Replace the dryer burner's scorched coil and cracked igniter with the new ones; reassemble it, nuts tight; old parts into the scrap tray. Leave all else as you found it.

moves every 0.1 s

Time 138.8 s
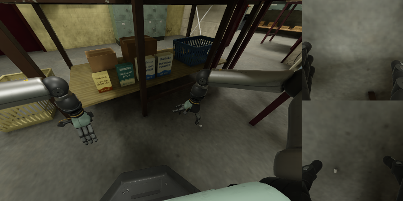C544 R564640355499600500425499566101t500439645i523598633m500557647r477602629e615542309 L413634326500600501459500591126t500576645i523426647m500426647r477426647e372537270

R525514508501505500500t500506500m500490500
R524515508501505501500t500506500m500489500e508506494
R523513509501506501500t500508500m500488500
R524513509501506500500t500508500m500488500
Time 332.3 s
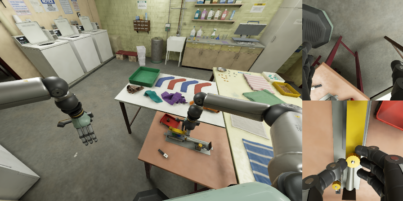C544 R565670346501600500523500597020t500482645i523513646m500519647r477513646e619574304 L413634325500600501459500591126t500576645i523426647m500426647r477426647e372537269

R498499501500517501500t500505499i500501500m500495499r500501500
hold
R497499501501501500500t500504499m500497499
Rr500501500
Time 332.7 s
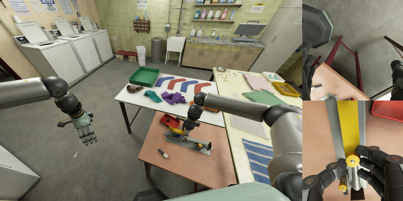C544 R565670346500600500533500594019t500482645i523514646m500518647r477514646e619574303 L413633325500600501458500591126t500576645i523426647m500426647r477426647e372537269

Rt500504498i500501500m500498499
Rt500503499
Rt500501500m500499500
R498499501501498501500t500500501m500500501
Rt500499500m500501500e498497503
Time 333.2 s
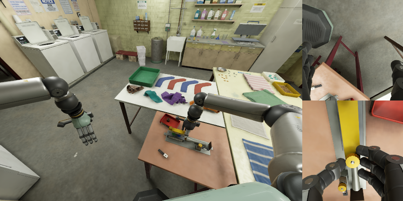C544 R565670346500600500532500595022t500480646i523515646m500519647r477515646e619574303 L413634325500600501459500591126t500576645i523426647m500426647r477426647e372537269

R498498500500495500500i500501500r500501500
R498494500500478500500t500500499i500502500m500501499r500502500
R499491500500459500500t500498499i500504500m500503500r500504500e498493504
R499489499500450500500t500494499i500508500m500507500r500508500e498484506
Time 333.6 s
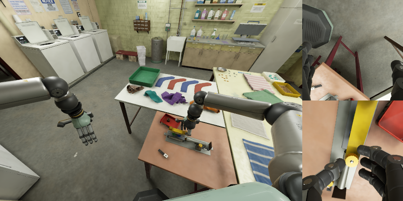C544 R564668346500600500491500600025t500478645i523517646m500521646r477517646e619572304 L413633325500600500459500591126t500576645i523426647m500426647r477426647e372537269

R499489499500448500500t500493499i500509500m500507500r500509500e497482507
R497489500500447500500t500495500i500507501m500504500r500507501e496488506
R495492500500447500500m500501500e495492506
R492494502500446500500e493492508
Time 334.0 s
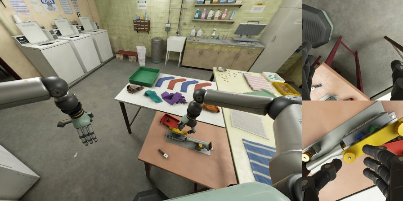C544 R563664346500600500423500564036t500473645i523525647m500526647r477525647e618566306 L413633325500600501458500591126t500576645i523426647m500426647r477426647e372537269

R490495503500447500500i500501500r500501500
R489495503500446500500
R488496502500446500500
R488497503500447500500
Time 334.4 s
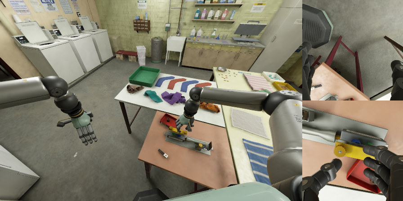C544 R558662348500600500401500490036t500473645i523526647m500526647r477526647e615564309 L413633325500600501459500591126t500576645i523426647m500426647r477426647e372537269

R486498504500446500500e485495512
R485499504500446500500e486493511
R485500504501447501500e486493511
R486500504500447500500
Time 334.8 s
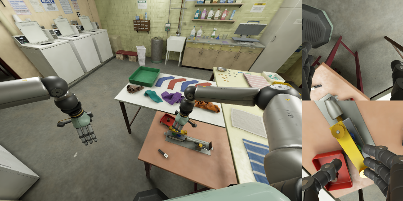C544 R552662350500600500439500421036t500473645i523526647m500526647r477526647e609561314 L414633325500600501459500591126t500576645i523426647m500426647r477426647e372537269

R486499504500448500500
R487499503500448500500
R487499503500446501500
R488500503500447501500e484491510
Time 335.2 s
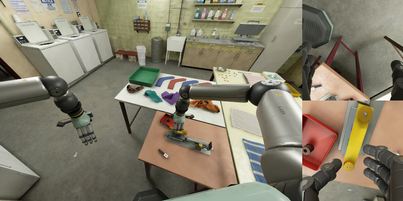C544 R546662352500600499512499401036t500473645i523526647m500526647r477526647e604559317 L414633325500600501459500591126t500576645i523426647m500426647r477426647e372537269

R488500503501446500500e484493509
R490501503501447500500e486497508
R492504501500448500500
R493504501500446501500
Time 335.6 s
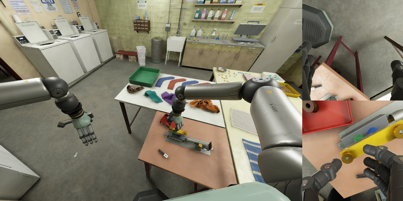C544 R541664354500600500580500440036t500473645i523526647m500526647r477526647e598557320 L414634325500600500459500591126t500576645i523426647m500426647r477426647e372537269

R493505501500446501500
R495505501501447500500
R496505501501446500500
R497506500500446500500e487491506
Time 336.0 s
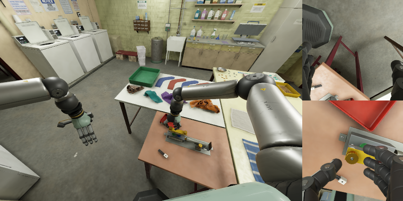C544 R539667355500600500599500515036t500473645i523526647m500526647r477526647e594555322 L414634325500600501459500591126t500576645i523426647m500426647r477426647e372537269

R499508499500447500500
R500507499500447501500
R501507498500451501500
R501504499500468500500
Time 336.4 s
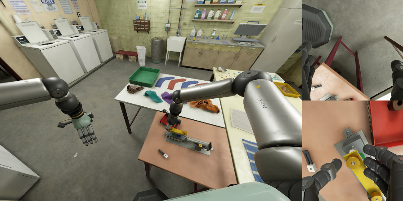C544 R539671354500600500564500577036t500473645i523526647m500526647r477526647e590552324 L414634325500600501459500591126t500576645i523426647m500426647r477426647e372538269

hold
hold
hold
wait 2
R501500498
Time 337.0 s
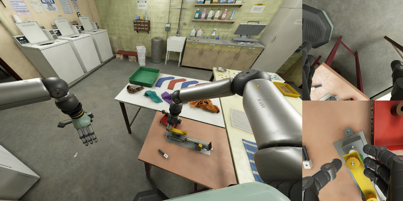C544 R539671355500600500561500580036t500473645i523526647m500526647r477526647e589552324 L414634325500600501459500591126t500576645i523426647m500426647r477426647e372538269

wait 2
R501499499
hold
Rt500502500i500498500m500498500r500498500
Rt500505500i500495500m500495500r500495500
hold
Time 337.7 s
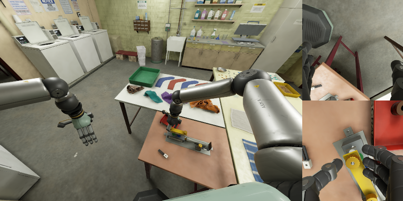C544 R539671354500600500561500580031t500475645i523523647m500523647r477523647e589552324 L414634325500600501459500591126t500576645i523426647m500426647r477426647e372538269

Rt500505500i500495500m500495500r500495500
Rt500505500i500495500m500495500r500495500
Rt500505500i500495500m500495500r500495500
Rt500502500i500499500m500499500r500499500
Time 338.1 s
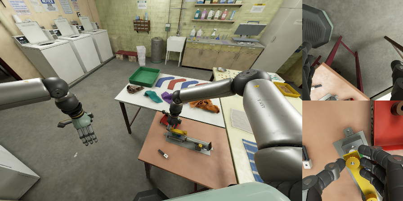C544 R539671354500600500561500580022t500480645i523517647m500519647r477518647e589552324 L414634325500600501459500591126t500576645i523426647m500426647r477426647e372538269

Rt500507498i500498499m500497499r500497499
Rt500512495i500495498m500494498r500495498
Rt500514494i500494498m500492497r500494498
R501499499500503500500t500514494i500494498m500490497r500494498
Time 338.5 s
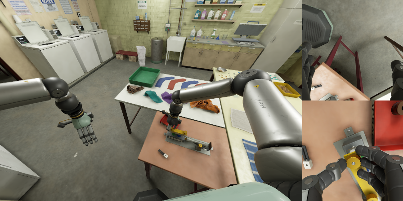C544 R539671354500600500561500579020t500482644i523513645m500519647r477513645e589552324 L414634325500600501459500591126t500576645i523426647m500426647r477426647e373538269

R501499500501521500500t500513495
R501498500501541500500m500489497
R502499500500551500500
R502499500500554500500i500499500
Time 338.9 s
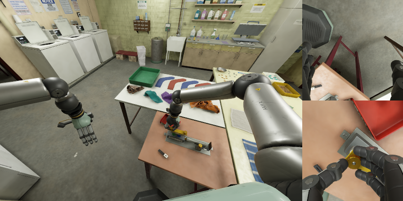C544 R539671354500600500595500532018t500484644i523510644m500520647r477510644e592556323 L414634325500600501459500591126t500576645i523426647m500426647r477426647e373538269

R503499500500555500500t500511496e504510499
R503499499500554500500t500510496
R502499499500554500500t500510497i500500501
R502499499500553500500t500509497i500501501r500500501
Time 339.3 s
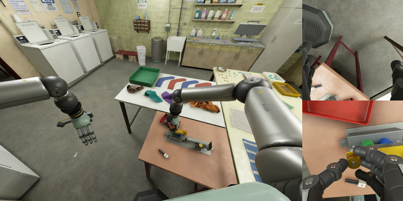C544 R539670355500600500589500454018t500483644i523510644m500519647r477510644e594559322 L414633325500600501459500591126t500576645i523426647m500426647r477426647e373537269

R503499499500553500500t500508497m500490497r500501501
R502499498499553500500t500507498i500502501m500492498
R502499498499554500500t500505498m500494498r500502500e499509500
R502499498500553499500t500504499i500503501r500503501
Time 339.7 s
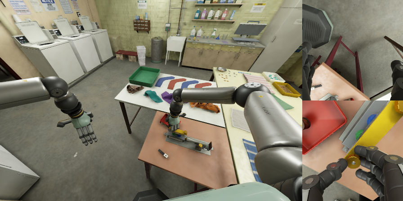C544 R539670355500600500530500405019t500483645i523512645m500519647r477512645e596564321 L414634325500600501459500591126t500576645i523426647m500426647r477426647e372537268

R502499498500552499500t500502499i500503500m500495498r500503501
R501500498500554500500r500503501
R501500498500554500500i500502500
R501499498500554500500t500506498i500500501m500494498r500500499
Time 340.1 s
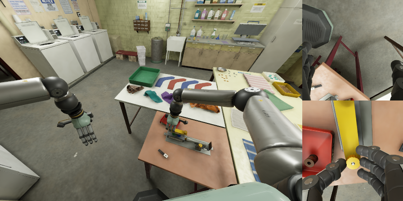C544 R539670355500600500453500412020t500481645i523514645m500519646r477514646e597569320 L414634325500600501459500591126t500576645i523426647m500426647r477426647e372537269

R500499499500553500500t500510497i500498500m500492498r500497499e501508498
R500499499500553500500t500513495i500495498m500491497r500496498
R500499499500553500500i500496498m500490497r500496499e498505500
R499499498500553500500t500510496i500498499m500491497r500498500e498499501
